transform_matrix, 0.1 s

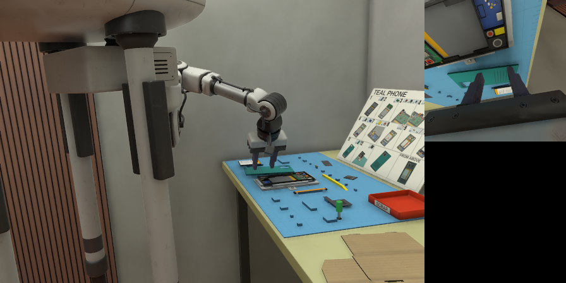R 624 -30 44, 29 37 -88, -78 62 0, 46. Base. Camera -228 -652 346, 69 69 -20, 70 -72 -6
matrix: -0.549 -0.784 0.289 0.624 -0.691 0.620 0.371 -0.030 -0.470 0.004 -0.883 0.044; gripper: 0.046
base: 0.000 0.000 0.000

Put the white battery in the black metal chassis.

matrix: -0.624 -0.762 0.173 0.661 -0.734 0.648 0.203 0.025 -0.266 0.000 -0.964 0.046; gripper: 0.086
